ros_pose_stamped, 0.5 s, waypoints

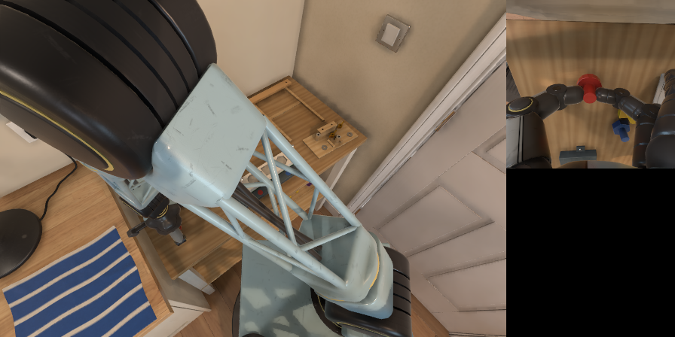R 269 475 838, 5 3 -100, 80 59 6, 13, tips 0 -21 157, 30 112 167, 0 15 159, -30 111 167. Base. Head 1 59. Camera 8 206 1645, 52 1 -85, 2 -100 0
pose: {position: {x: 0.2686, y: 0.4746, z: 0.8378}, orientation: {x: 0.451, y: 0.892, z: 0.026, w: 0.017}}
gripper: {position: 0.0127}
thumb: {thumb_x: 0.0000, thumb_y: -0.0205, thumb_z: 0.1572}
index: {index_x: 0.0303, index_y: 0.1118, index_z: 0.1671}
middle: {middle_x: 0.0000, middle_y: 0.0154, middle_z: 0.1592}
ring: {ring_x: -0.0303, ring_y: 0.1113, ring_z: 0.1675}
base: {forward: 0.0000, left: 0.0000, turn_left: 0.000}
head: {pan: 0.023, tilt: 1.023}

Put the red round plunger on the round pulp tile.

pose: {position: {x: 0.3357, y: 0.3768, z: 0.9125}, orientation: {x: 0.543, y: 0.839, z: 0.024, w: 0.018}}
gripper: {position: 0.0000}
thumb: {thumb_x: 0.0000, thumb_y: -0.0163, thumb_z: 0.1548}
index: {index_x: 0.0303, index_y: 0.0977, index_z: 0.1758}
middle: {middle_x: 0.0000, middle_y: 0.0069, middle_z: 0.1548}
ring: {ring_x: -0.0303, ring_y: 0.0972, ring_z: 0.1752}
base: {forward: 0.0002, left: 0.0000, turn_left: 0.000}
head: {pan: 0.022, tilt: 1.025}
